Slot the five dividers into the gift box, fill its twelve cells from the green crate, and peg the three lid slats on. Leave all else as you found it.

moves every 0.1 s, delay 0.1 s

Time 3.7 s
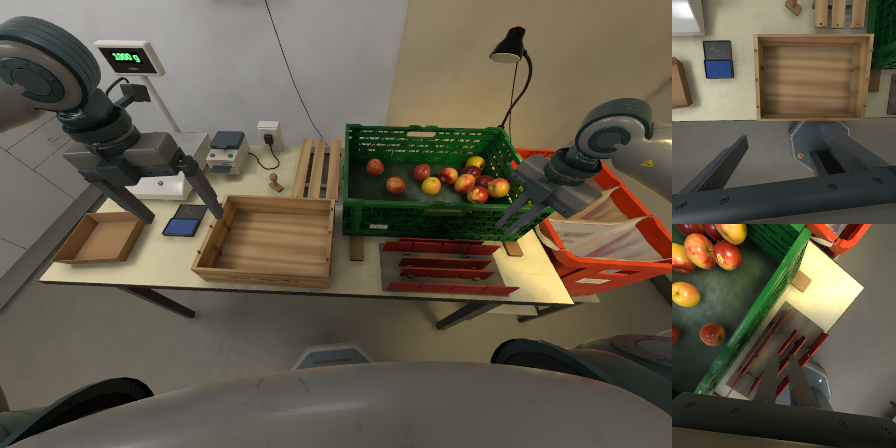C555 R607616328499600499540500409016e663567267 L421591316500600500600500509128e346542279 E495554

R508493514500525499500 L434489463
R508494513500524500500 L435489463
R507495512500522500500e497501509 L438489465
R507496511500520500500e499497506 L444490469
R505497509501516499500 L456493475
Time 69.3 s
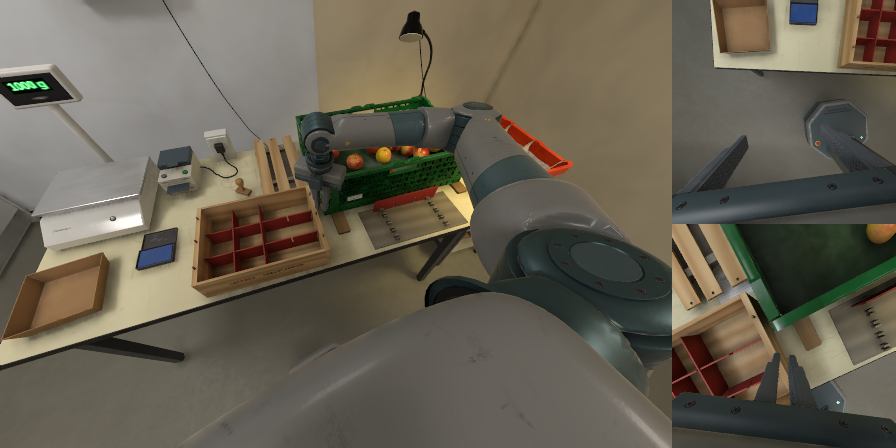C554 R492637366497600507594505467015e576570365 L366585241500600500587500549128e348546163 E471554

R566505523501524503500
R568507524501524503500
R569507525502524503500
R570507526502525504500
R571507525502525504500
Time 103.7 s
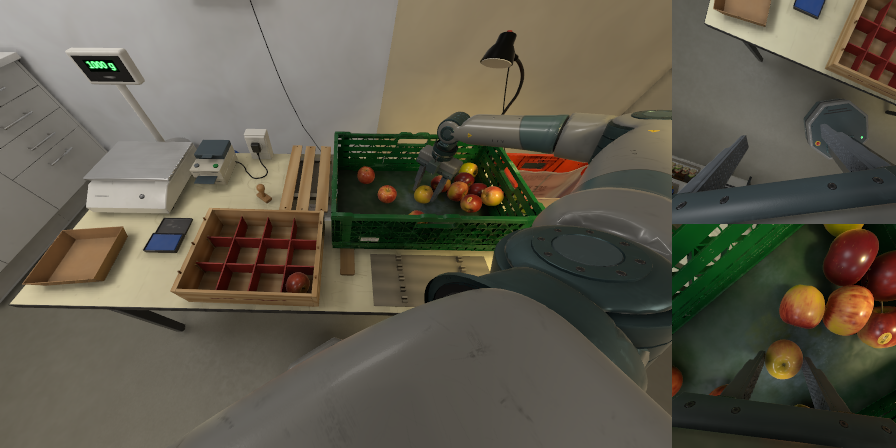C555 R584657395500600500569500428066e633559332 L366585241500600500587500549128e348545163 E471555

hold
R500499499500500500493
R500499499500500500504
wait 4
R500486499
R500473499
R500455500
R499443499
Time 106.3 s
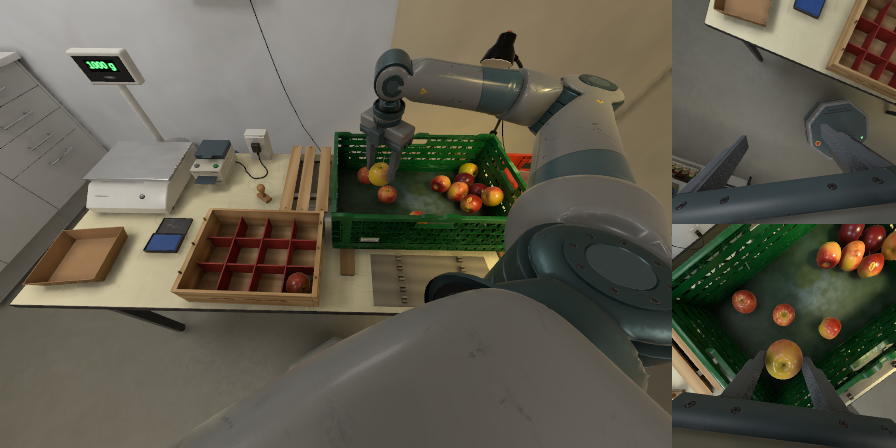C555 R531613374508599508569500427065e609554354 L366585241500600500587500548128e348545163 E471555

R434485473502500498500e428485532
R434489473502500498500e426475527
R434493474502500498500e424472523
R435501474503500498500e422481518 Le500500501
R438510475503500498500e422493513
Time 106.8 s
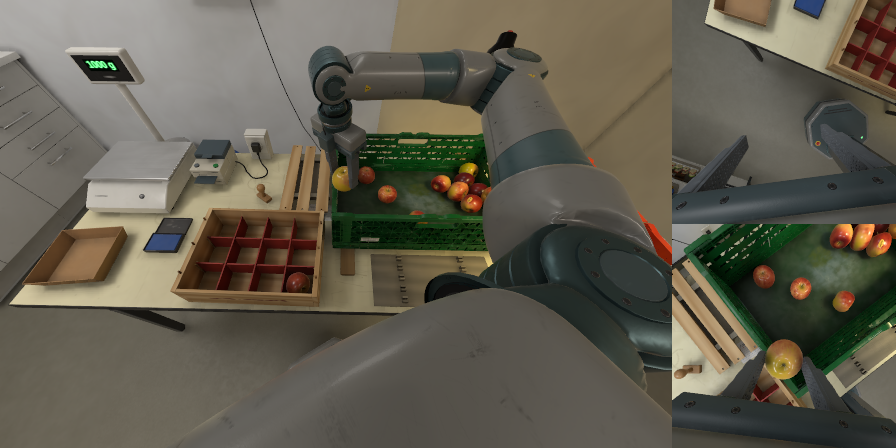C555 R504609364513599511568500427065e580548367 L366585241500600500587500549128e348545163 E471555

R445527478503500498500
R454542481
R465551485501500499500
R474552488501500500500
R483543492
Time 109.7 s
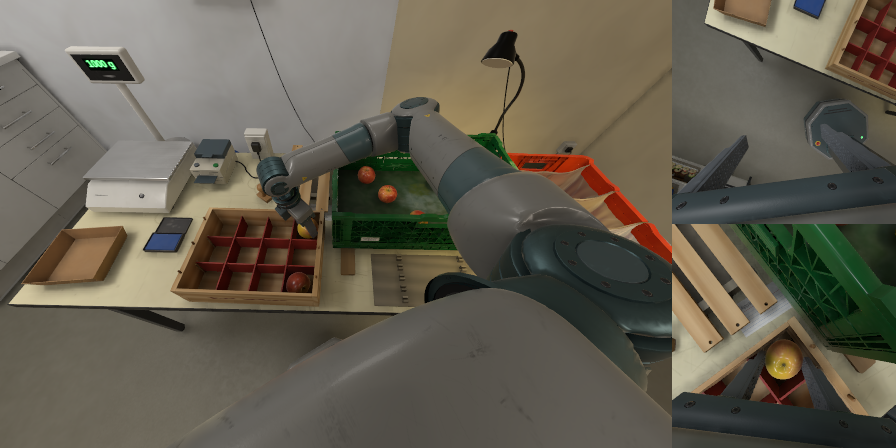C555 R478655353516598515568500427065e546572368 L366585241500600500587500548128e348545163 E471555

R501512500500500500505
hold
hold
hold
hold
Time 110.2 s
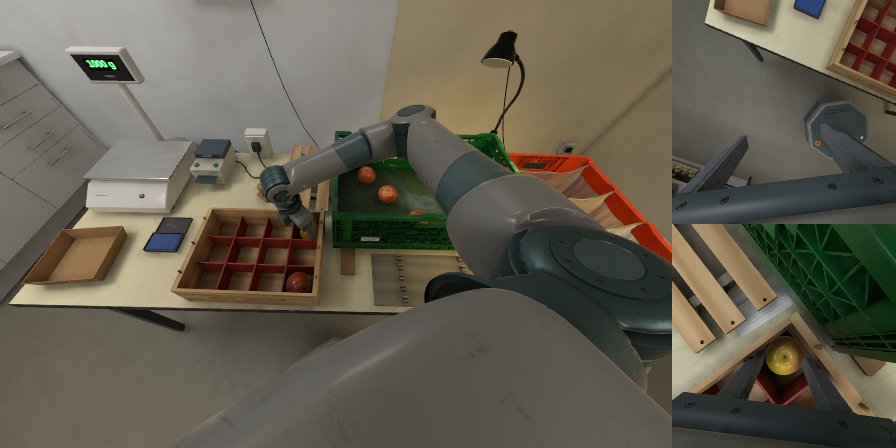C555 R478660354516598515568500427070e546575367 L366585241500600500587500548128e348545163 E471555

hold
R502486500
R501472500e500481504
R501452500
R502439500
R505431501
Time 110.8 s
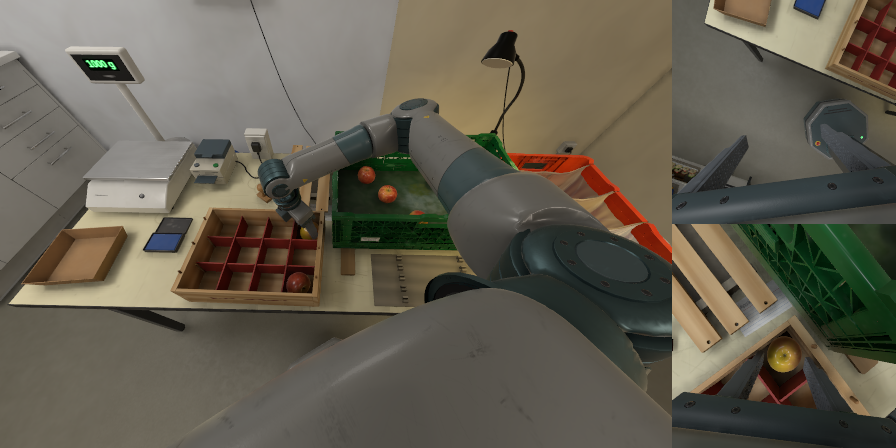C555 R478653353516598515568500427070e547570368 L366585241500600500587500549128e348545163 E471555

R508428503500500500517
R513428506
R518430509499500501500
R531444516498500501500
R543462522497500502500
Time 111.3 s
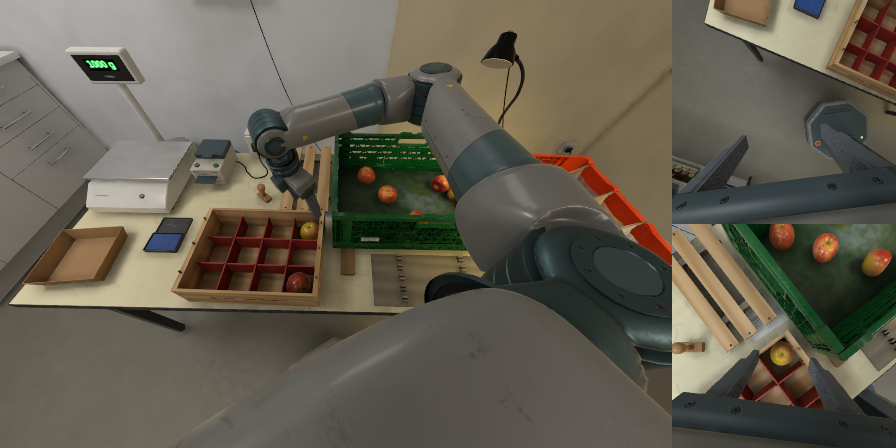C555 R481625355515598515568501427087e552554370 L366585241500600500587500549128e349545163 E471555

R555480529496500503500
R561491533496500504500e576496488
R564497535496500504500e577497482
R565500535497499504500
R564503534497499504500
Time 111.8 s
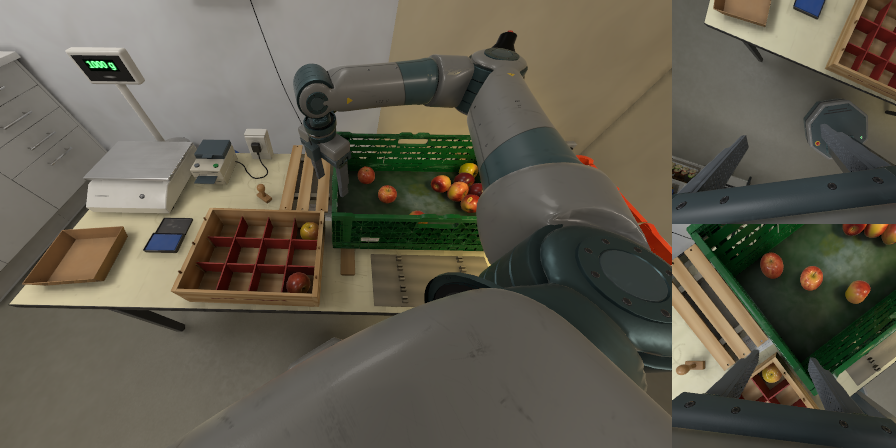C555 R501615367511599510569500427087e578549367 L366585241500600500587500548128e348545163 E471555

R564508534497500504500
R562516533496500503500
R561523533496500503500
R560528532497500503500
R559530532497500503500
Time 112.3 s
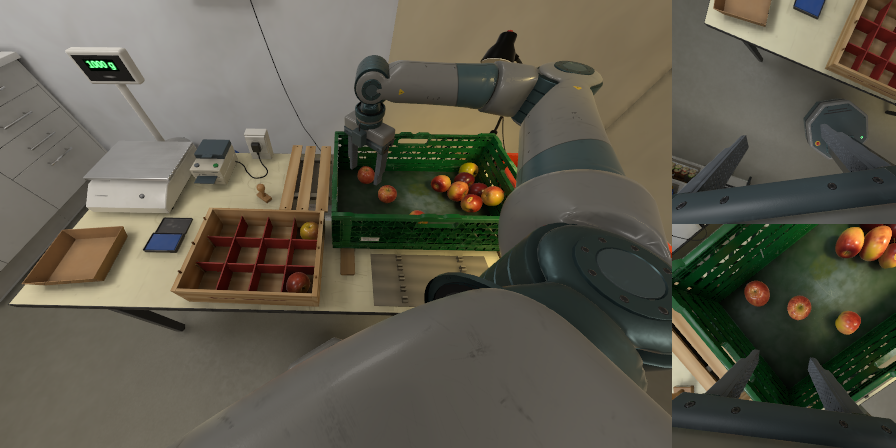C555 R526620381505600504569500428087e605551356 L366585241500600500587500548128e348545163 E471555

R556529530498500503500
R550527527498500503500e527504480
R537523519
R523519512
R511512505500500501500
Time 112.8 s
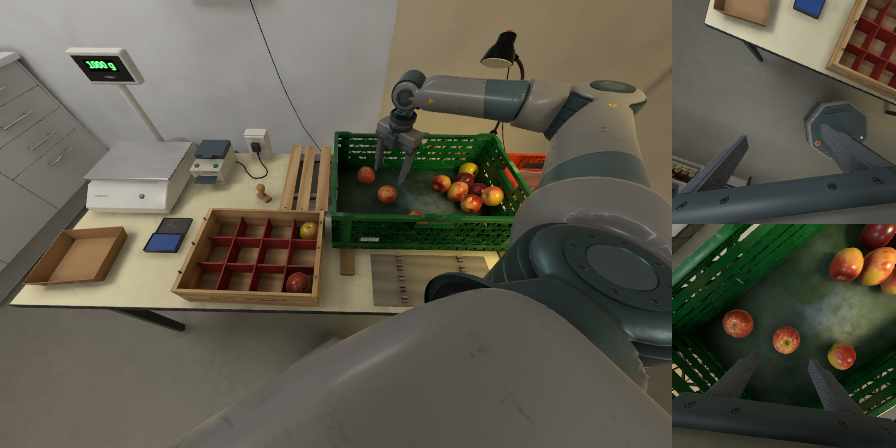C555 R547632393501600500569500428087e618555347 L366585241500600500587500549128e348545163 E471555

hold
R502501500
hold
hold
hold
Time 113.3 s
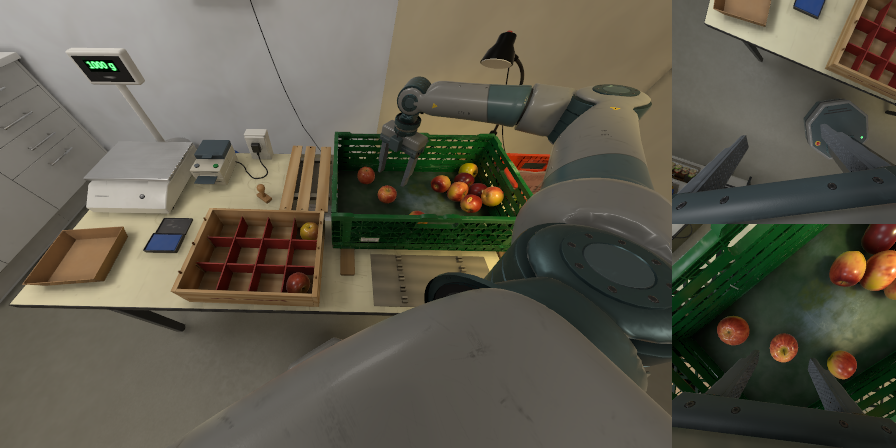C555 R550635394500600500569500428087e619555346 L366585241500600500587500548128e348545163 E471555

hold
hold
R499499499
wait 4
R500509499500500500493
R500520498
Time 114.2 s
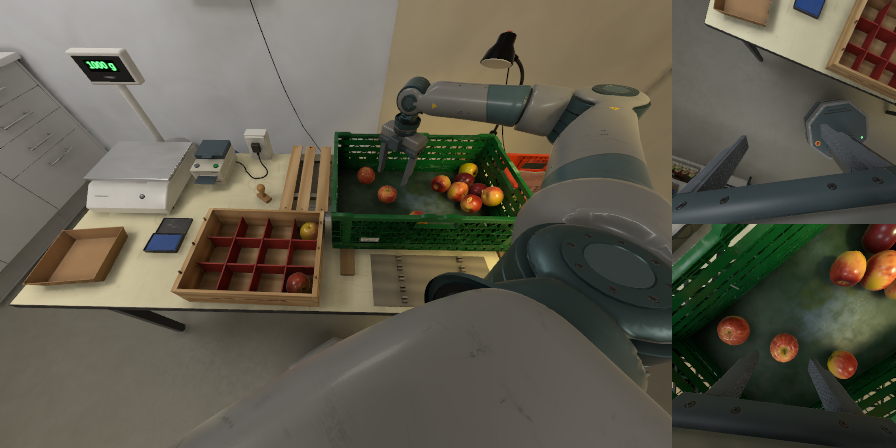C555 R549635394500600500569500428087e619555346 L366585241500600500587500548128e348545163 E471555

R500534498500500500496
R500541499
R501542499
R501537499
R501528499
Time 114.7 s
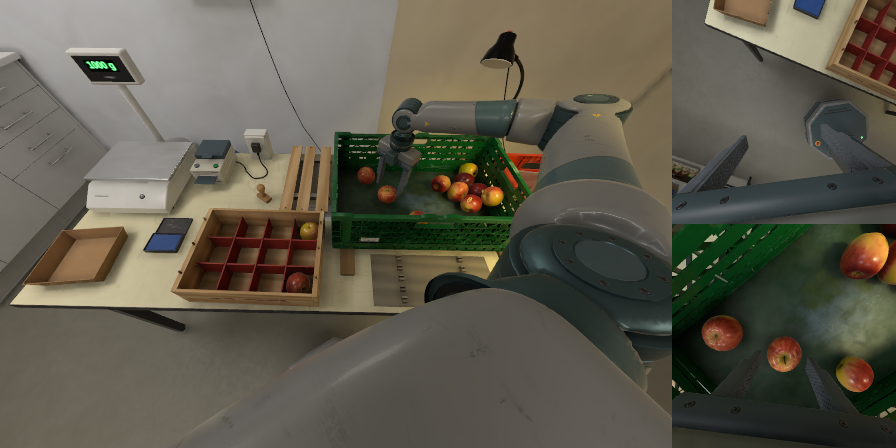C555 R549649394500600500569500428078e617560347 L366585241500600500587500548128e348545163 E471555

R500521499
R500512499
hold
hold
R501499500500500500493
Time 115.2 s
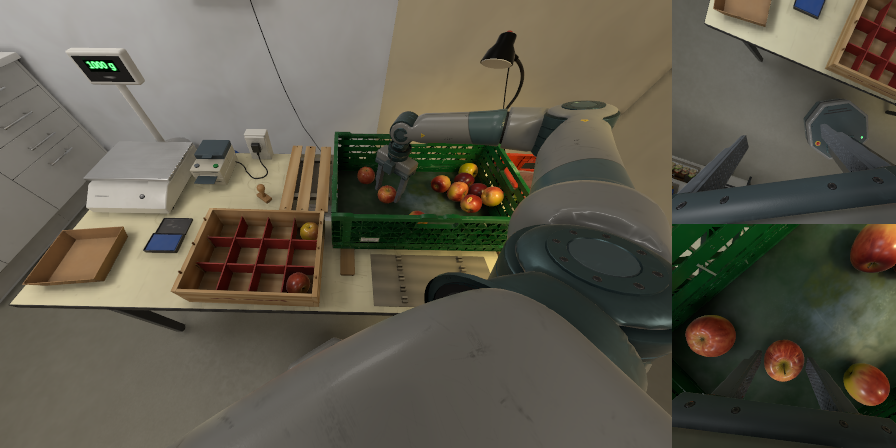C555 R549656394500600500569500428078e616563348 L366585241500600500587500548128e348545163 E471555

hold
R500499500500500500493
R500499499
R500499499501500500493
hold
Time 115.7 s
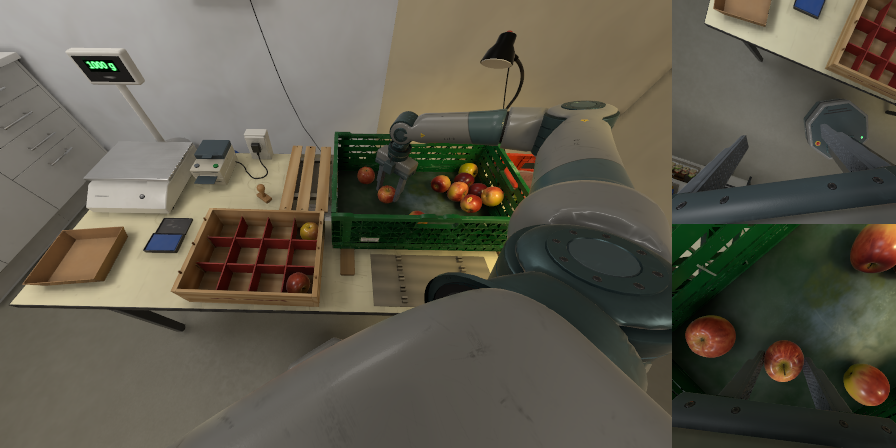C555 R549656394500600500569500428068e616563348 L366585241500600500587500549128e348545163 E471555

R500499499500500500493
R500499499500500500504
hold
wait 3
R501486500
R501472500e502489500
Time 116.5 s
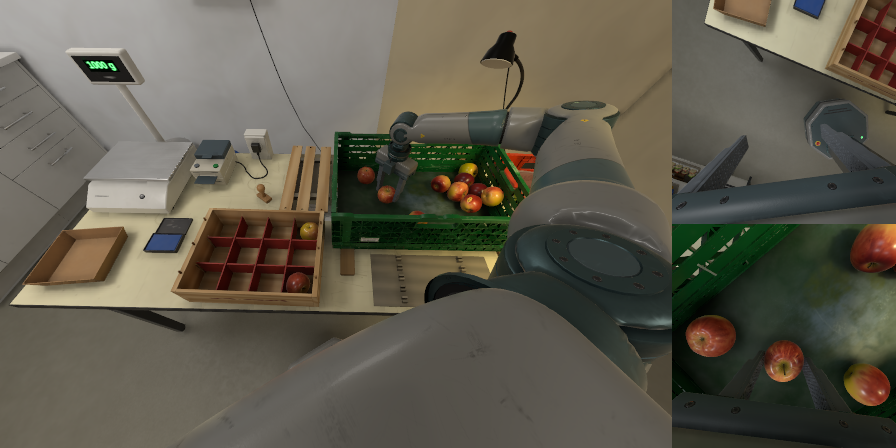C555 R549656394500600500569500428067e616563348 L366585241500600500587500548128e348545163 E471555

R501453500e506481498
R500441498
R498432496
R493430492
R480439482
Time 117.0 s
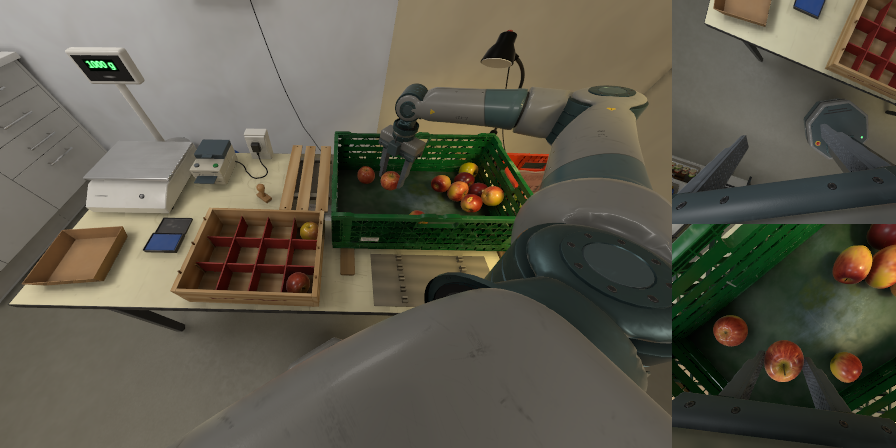C555 R549636394500600501569501428067e619556346 L366585241500600500587500548128e348545163 E471555

R466450470
R455463460499501500500
R449470455500502500500
R447474453499502500500e470491522
R446476452499502500500e464490523
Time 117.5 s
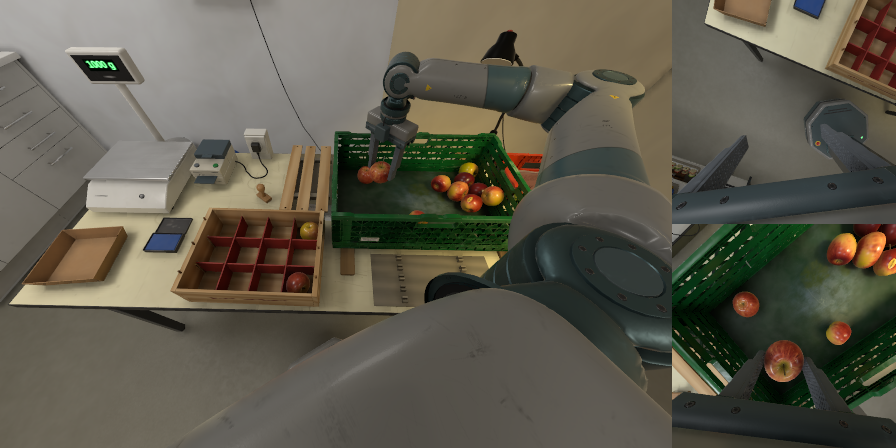C555 R534618381500600501568500427067e615551350 L366585241500600500587500548128e348545163 E471555

R446476452499502500500e459489525
R446477451e453491526
R445480451500502500500e448491526
R444485451e444492526
R444491450500502501500e439493524 Le499502502
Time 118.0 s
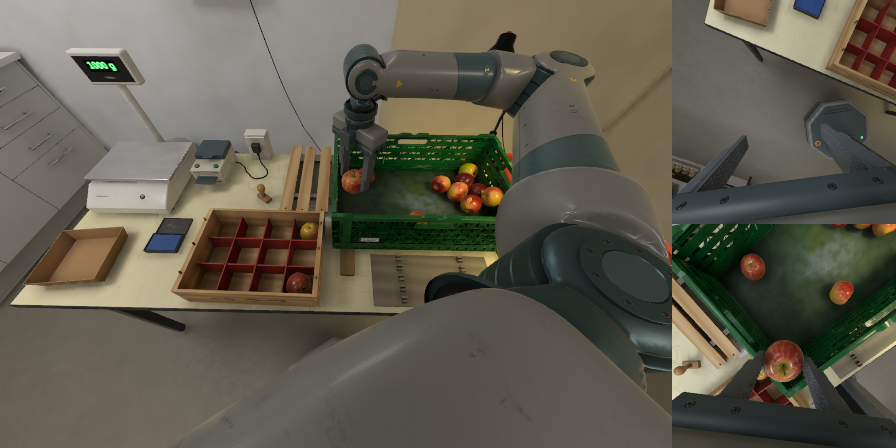C555 R512610362501600500566500425067e598548360 L366586241500600500587500549128e348545163 E471555

R444496450e434495521
R445505451499502501500e432500519
R447513452e430506516 Le499501502
R452528457e435515512
R458543461500501501500
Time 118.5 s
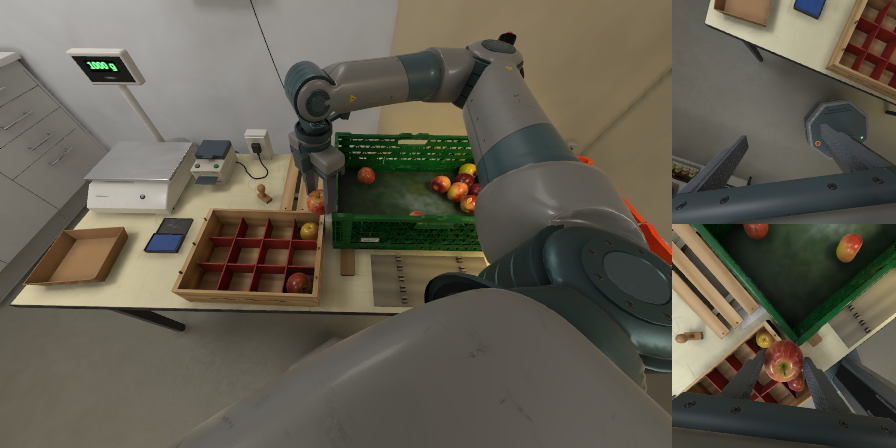C555 R489611342501600500564500423067e572546368 L366586241500600500587500549128e348545163 E471555

R465549468500501501500
R472549473
R481541481500501501500
R490530489
R496517495
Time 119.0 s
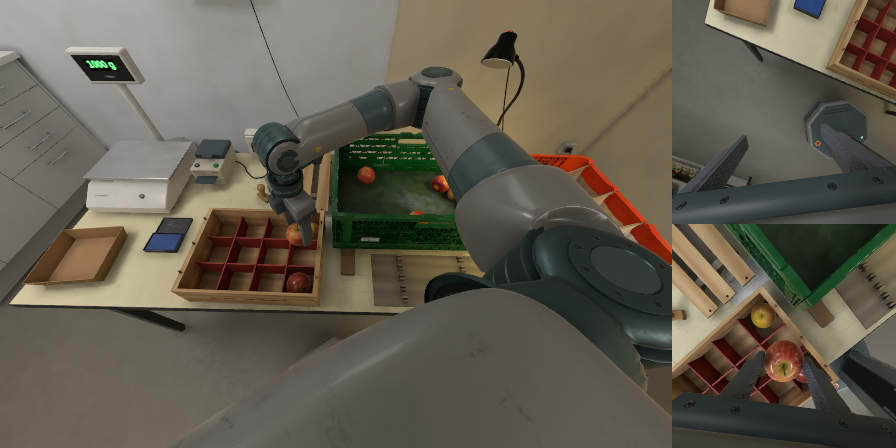C555 R476629331501600500563500423067e552557370 L366585241500600500587500548128e349545163 E471555

hold
hold
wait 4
R502499500
hold
hold
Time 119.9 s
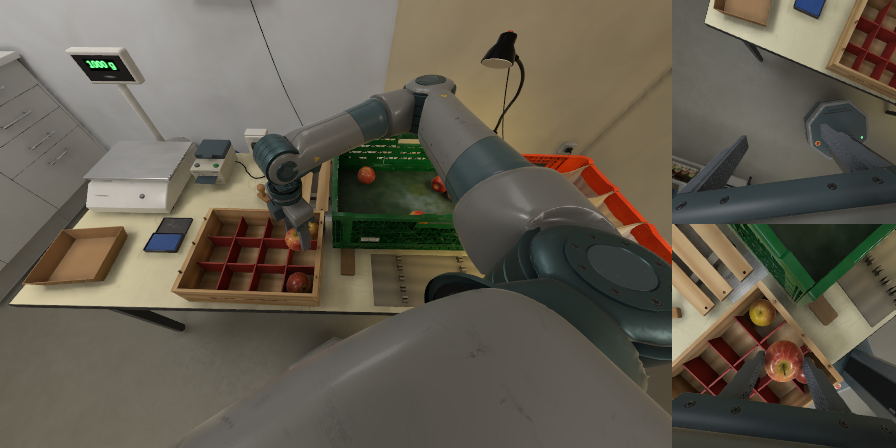C555 R475632330500600500563500422067e550561370 L366585241500600500587500549128e348545163 E471555

R502509500
R502520500
R502534500
R502542500
R502545499
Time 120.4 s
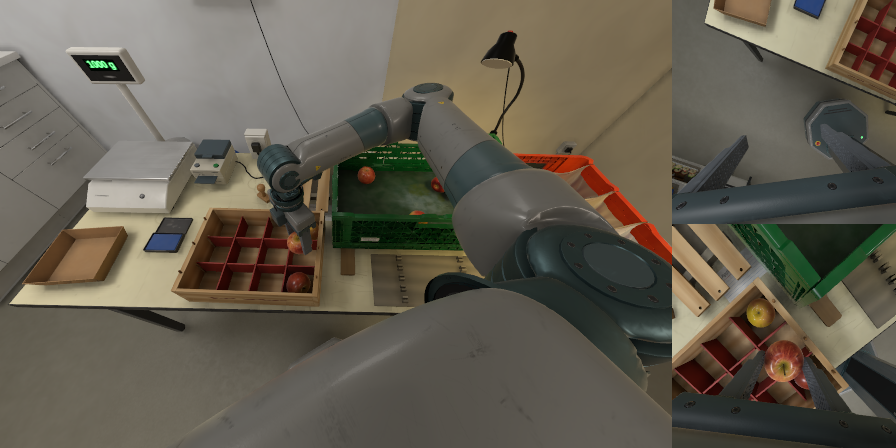C555 R476639330500600500563500422067e550564369 L366585241500600500587500549128e348545163 E471555

R501543499e500525495
R502537499e501520496
R501531499
R502524500
R501519500500500500510
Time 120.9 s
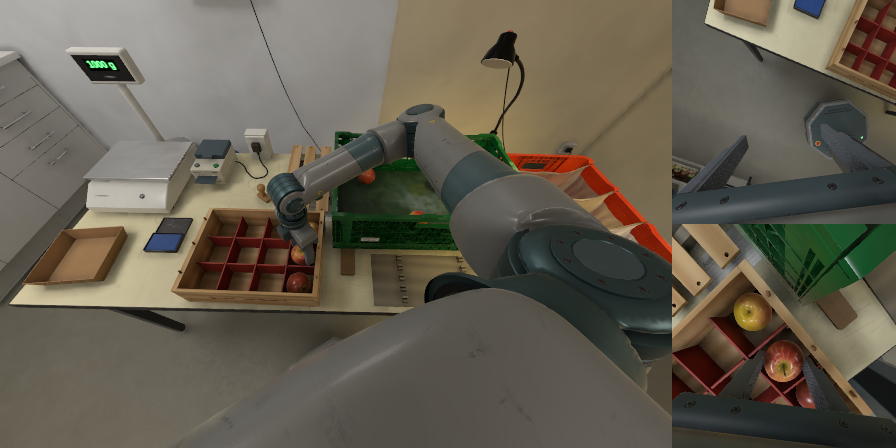C555 R476656330500600500563500422067e551574367 L366585241500600500587500548128e348545163 E471555

R501511500500500500505
hold
hold
hold
hold
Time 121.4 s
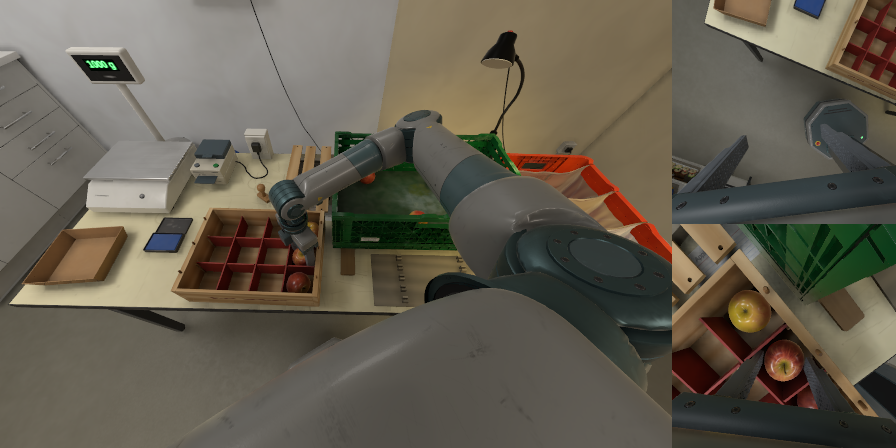C555 R476660330501600500563500422072e551577367 L366585241500600500587500548128e348545163 E471555

R502499499
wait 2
R501487500
R501473500
R501454500
R503442500
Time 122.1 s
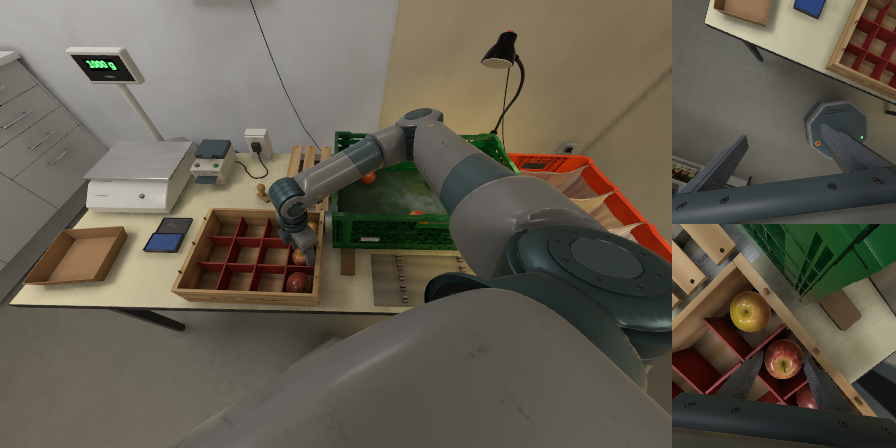C555 R476657330500600500563500422072e551576367 L366585241500600500587500548128e348545163 E471555

R511436503500499500500
R522437507500498500512e523458506
R536442511500496500500e538459503
R546447515500495500500e551462499
R553453517499495500500e560466494
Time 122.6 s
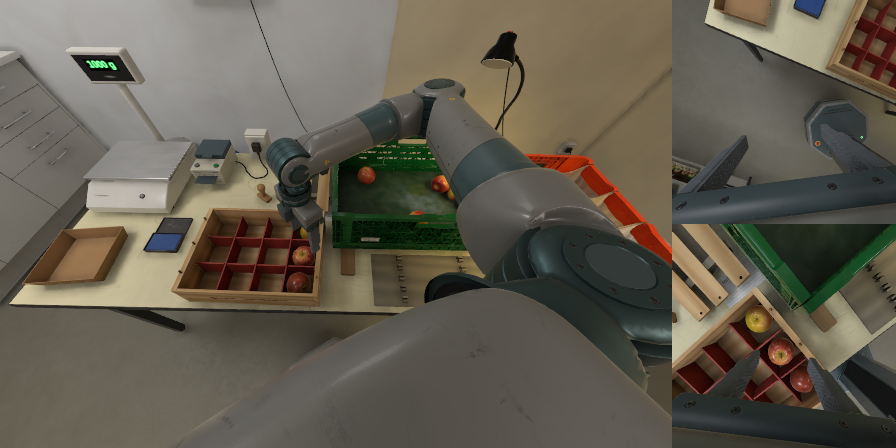C555 R481633332500600501564501424084e557561370 L366585241500600500587500549128e349545163 E471555

R557458519499495500500
R562468520499494499500
R566478521500493499500
R569488522500493499500
R571494523500493499500
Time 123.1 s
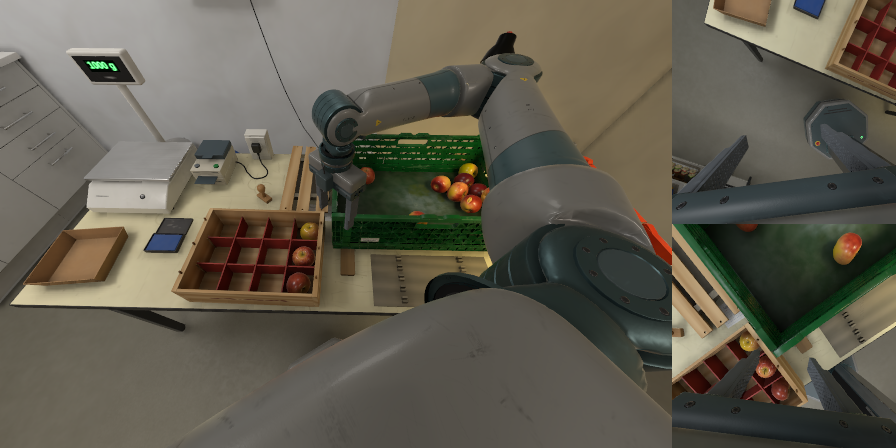C555 R504618340500600500570500429084e585550365 L366586241500600500587500549128e348546163 E471555

R571498523500493499500
R571499523500493499500
R571500523500493500500
R571500523500493500500
R571504523500493500500
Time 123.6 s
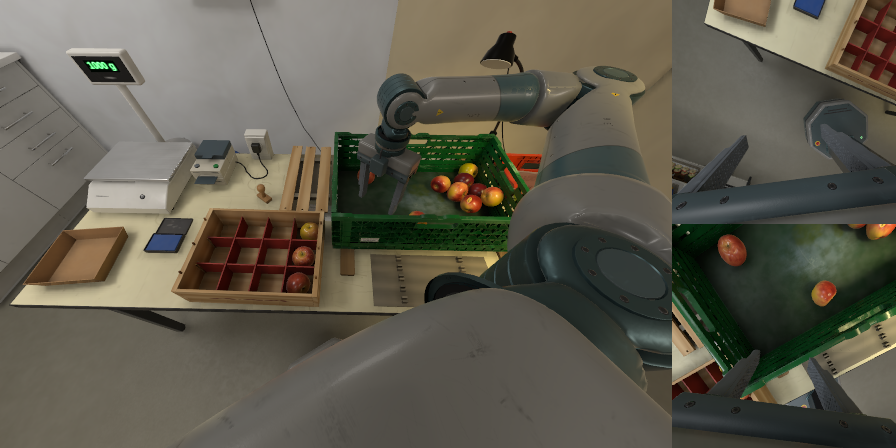C555 R532616350500600500577500437084e617550348 L366586241500600500587500549128e348546163 E471555

R569510522501492499500
R565521521501493499500
R561531519501494499500
R554537518501495499500
R547538515501495499500
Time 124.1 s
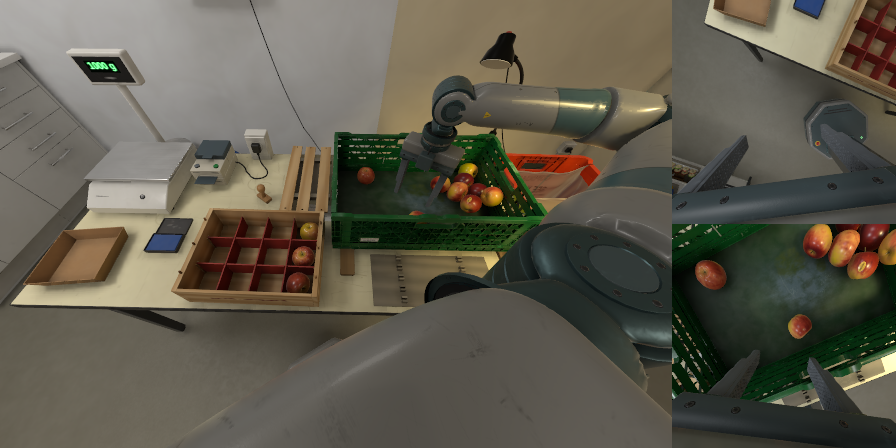C555 R559622359499600500583500445084e637551327 L366586241500600500587500548128e348546163 E471555

R533533510
R520525506
R509515502
hold
R502502499500500500500
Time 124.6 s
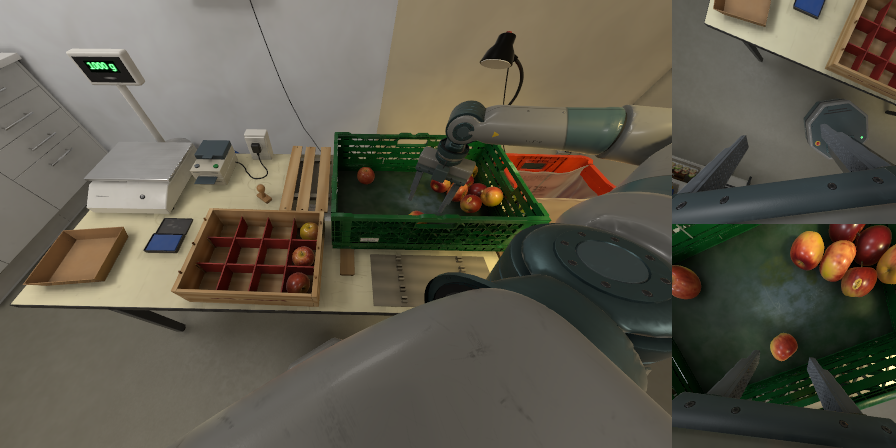C555 R571635364500600500586500448084e642551320 L366586241500600500587500548128e348546163 E471555

R501500499
hold
hold
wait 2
R499499499
hold
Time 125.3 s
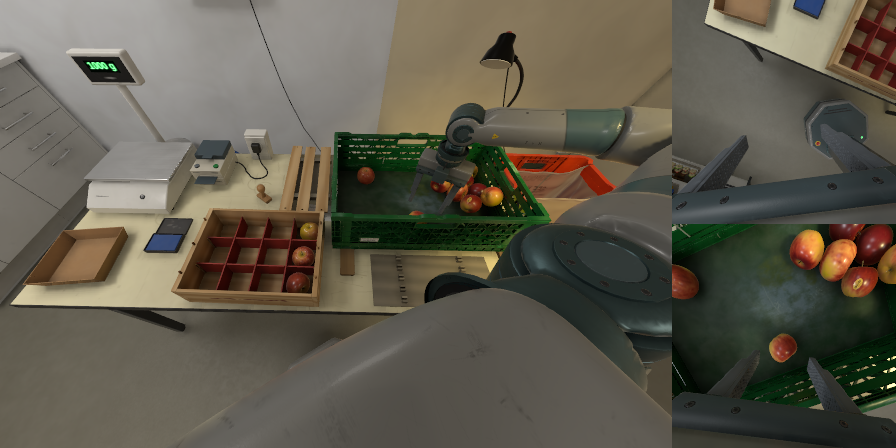C555 R572636364500600500586500448084e643551320 L366586241500600500587500548128e348546163 E471555

hold
hold
R500509499500500500493
R500519499
R500533499500500500494
R499540500
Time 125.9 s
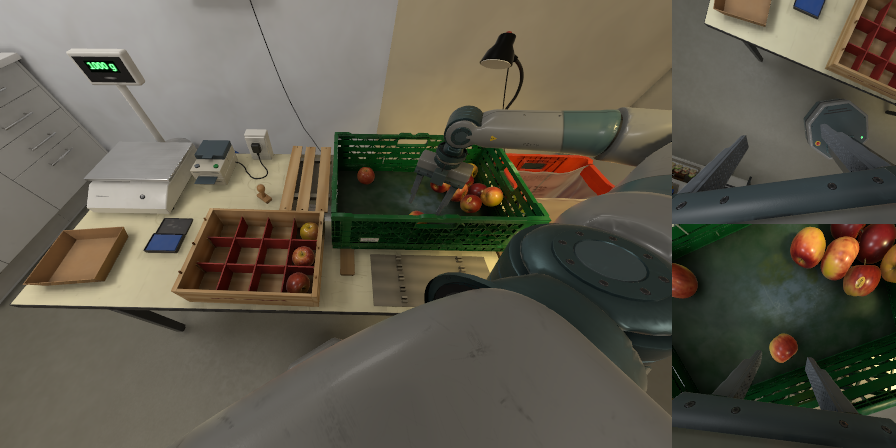C554 R571638364500600500586500448077e642551321 L366586241500600500587500548128e348546163 E471555

R500541499
R500536499
R500528499
R500520499
R500512499
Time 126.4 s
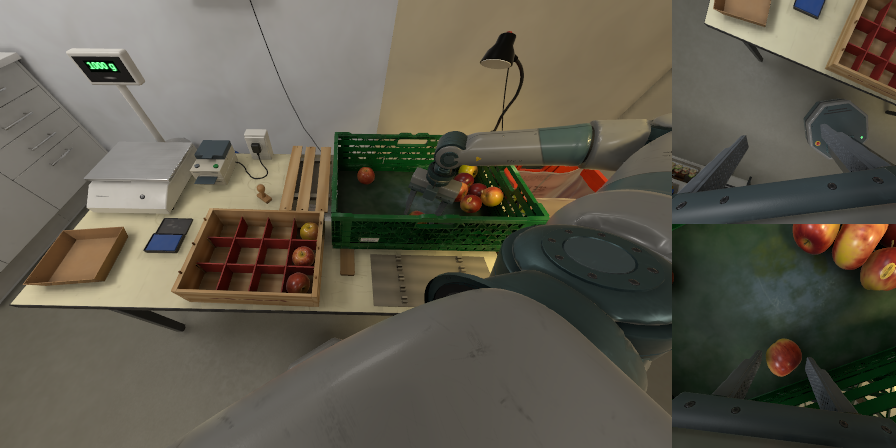C555 R571653364500600500586500448077e639554324 L366586241500600500587500548128e348546163 E471555

hold
hold
R501500499500500500493
hold
R500499499500500500493
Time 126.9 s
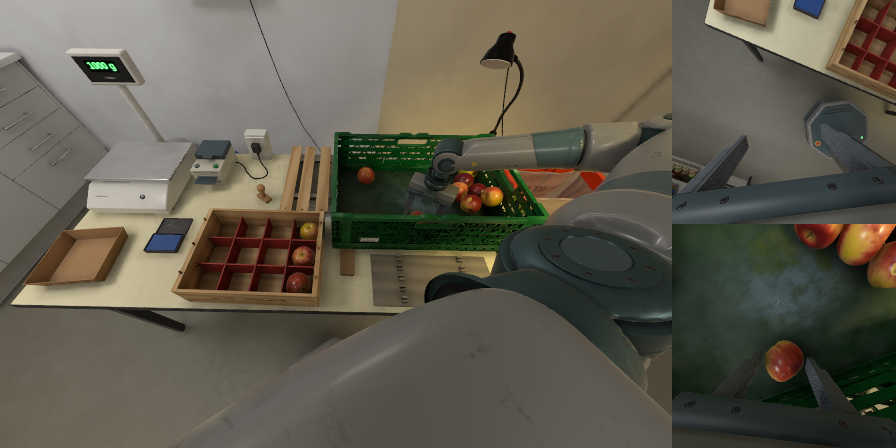C555 R571656364500600500586500448069e639555325 L366586241500600500587500549128e348546163 E471555

hold
hold
R500499499500500500493
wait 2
R501487500
R501473500
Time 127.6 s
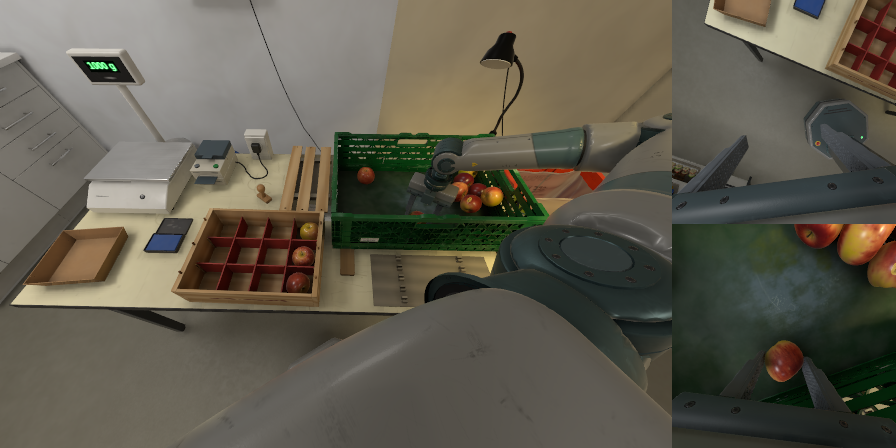C555 R571656364500600500586500448066e639555325 L366586241500600500587500548128e348546163 E471555

R501456500
R499443499
R497435498
R493431497
R480437492500501500500
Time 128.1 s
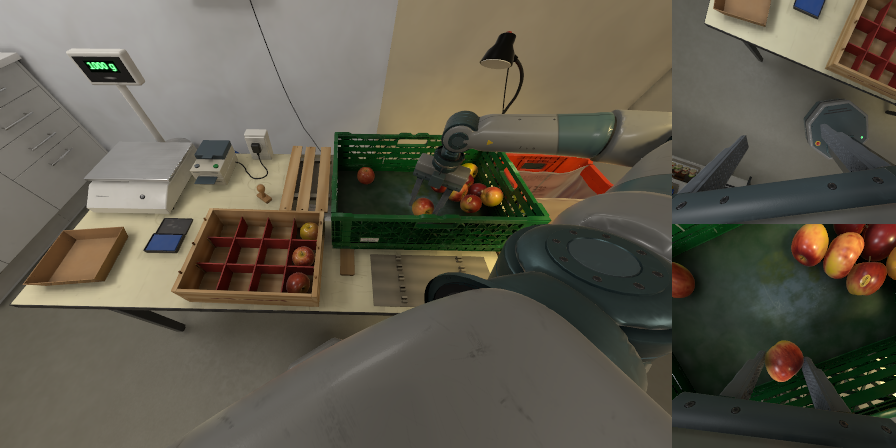C555 R571637364500600500586500448066e642551321 L366586241500600500587500548128e348546163 E471555

R465445487499502501500
R451454483498503501500
R442461480498503502500
R437467479498503502500e463501547
R435472477498503502500e457499549
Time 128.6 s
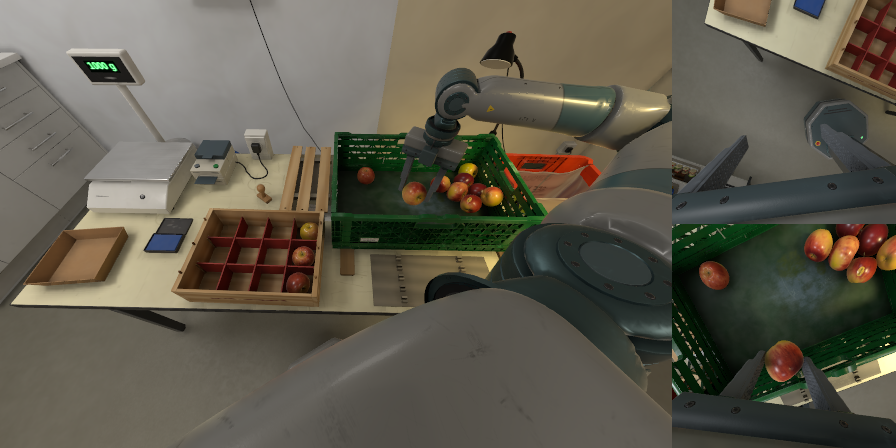C555 R554617358499600499584500446066e636551329 L366586241500600500587500548128e348546163 E471555

R434477477498503502500e451498550
R433483476498503502500e445499550
R431488476498503502500e441500549
R430493476498503503500e435500546
R430496476497503503500
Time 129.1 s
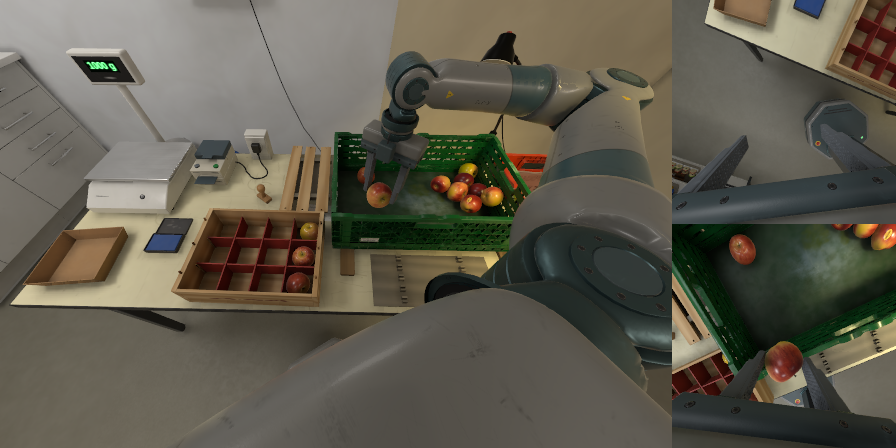C555 R527609349496600496581501442066e616550349 L366586241500600500587500549128e348545163 E471555

R430498476498503503500
R430498476498503503500
R430500476498503503500
R431504476498503502500
R432508476498504502500e424507519
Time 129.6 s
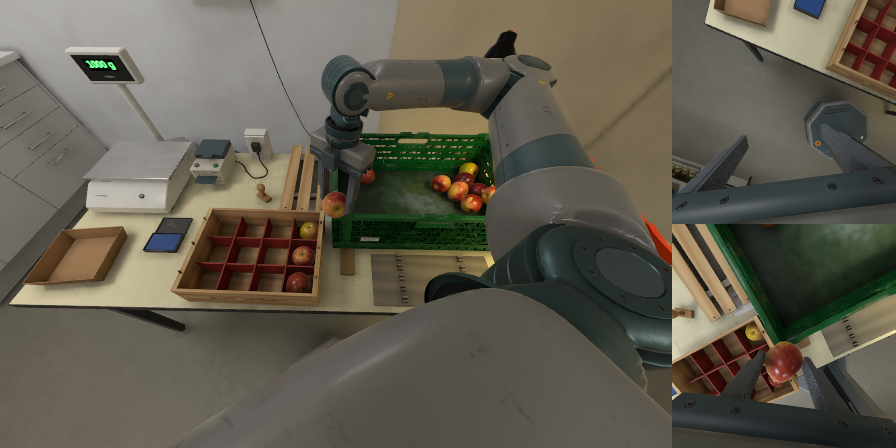C555 R498608340493600494579501438066e588551364 L366585241500600500587500548128e348545163 E471555

R432512476498504502500e425509514
R433514476498504503500e428510509
R433516476498503503500e430514505
R433516477498503503500e432516501
R433516477498503503500e432515497
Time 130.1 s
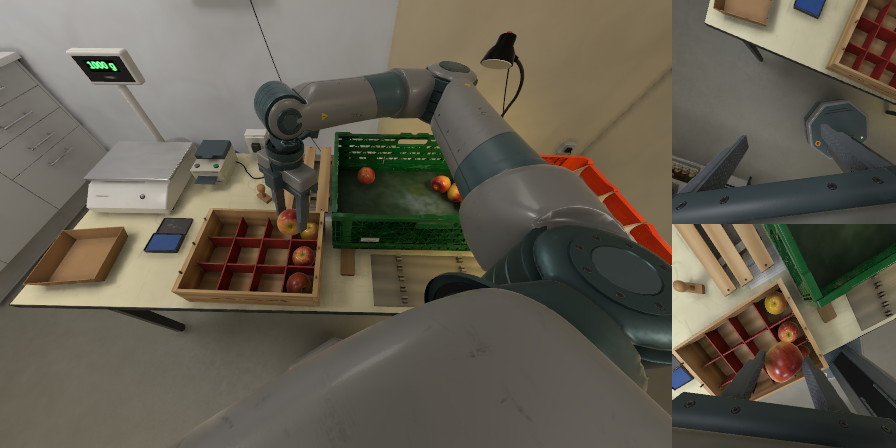C555 R471614330491599491575501434066e557555370 L366586241500600500587500549128e348546163 E471555

R433516477498503503500e433515493
R433517477498503502500e434514490
R433516478498503503500
R433516477498503503500
R433516478498503503500
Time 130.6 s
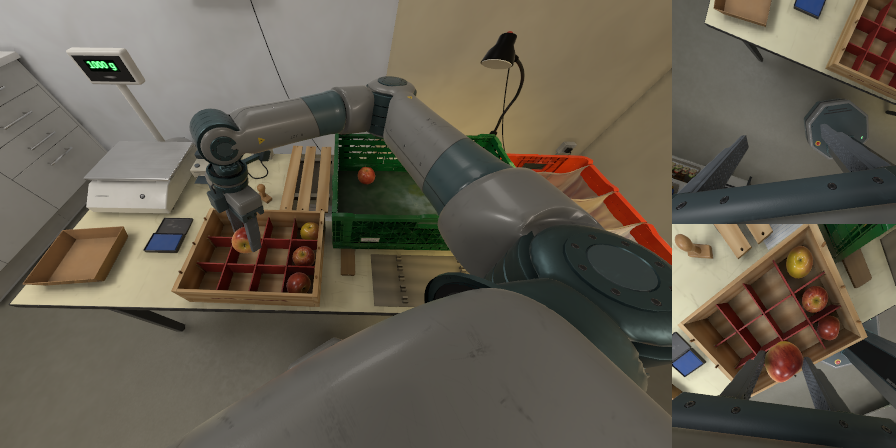C555 R443621321489599488572500431066e529560367 L366586241500600500587500548128e349545163 E471555

R433516478498504503500
R433516478498504503500
R437515479
R444514481498503502500
R459514487499502502500
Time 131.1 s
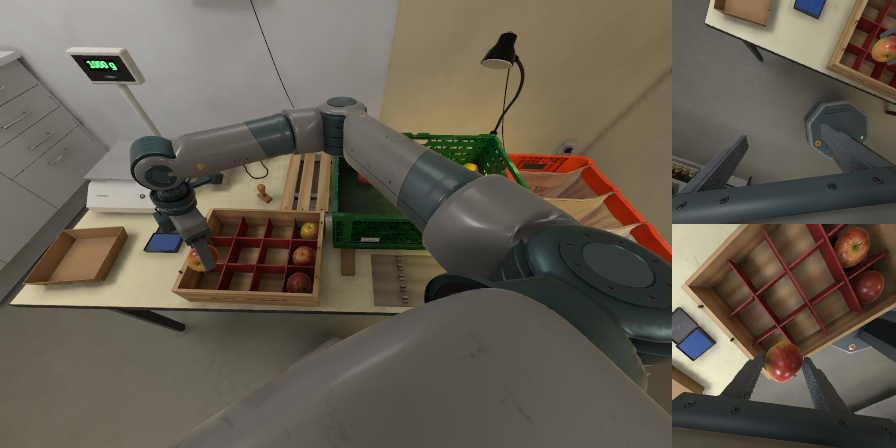C555 R416628312486598485569499428066e505566358 L366586241500600500587500548128e349546163 E471555

R476514493
R490510498
hold
hold
R501500500
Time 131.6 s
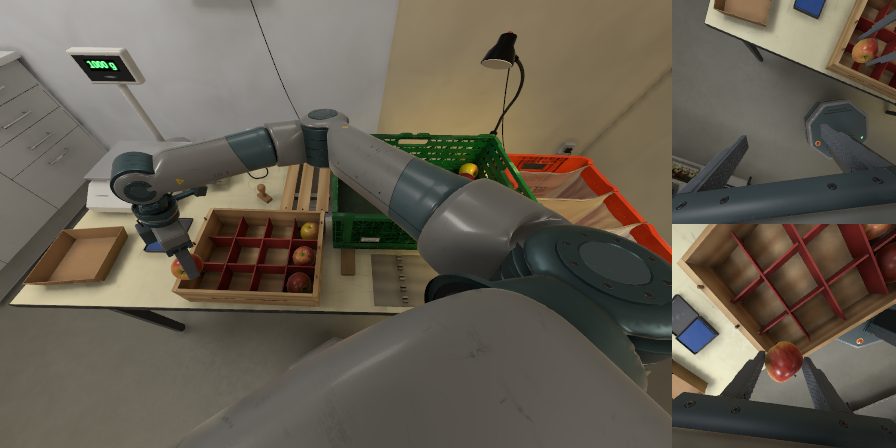C555 R407632309484598485568500427066e496569352 L367585241500600500587500548128e349545163 E471555

hold
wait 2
R502498500
R503498501
hold
hold
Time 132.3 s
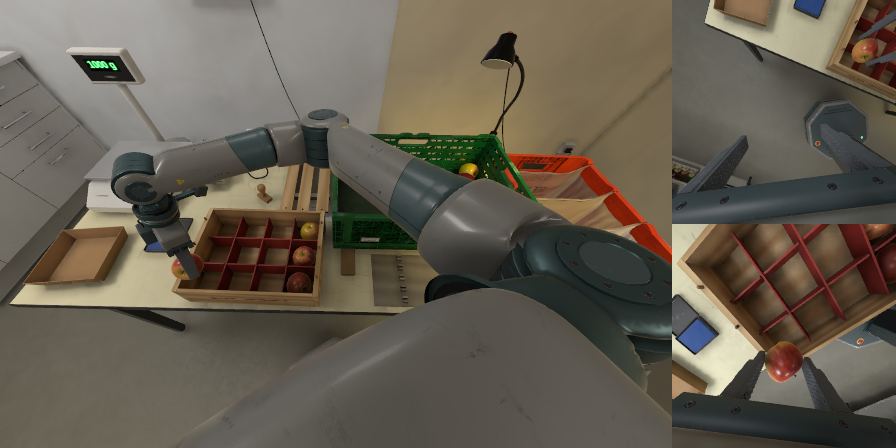C555 R407633310484598485568500427066e496569352 L367586241500600500587500549128e349545163 E471555

hold
hold
R502509499
R502520499
R502533499
R501541499
